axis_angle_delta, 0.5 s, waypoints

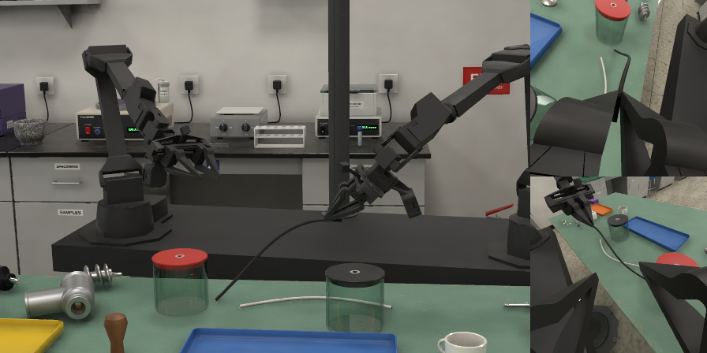R 305 -182 1036, 43 75 -50, 89 -44 11, 50. L 357 80 978, 12 -69 -72, -98 -21 3, 4. Camera 1919 360 1391, -95 -25 -21, -25 97 -2

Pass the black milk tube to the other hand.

right position: 4.2 4.5 -1.4; rotation: -0.80 0.09 0.59 7.9
left position: 0.1 -5.4 8.1; rotation: -0.50 -0.34 0.79 6.4; gripper: 0.0
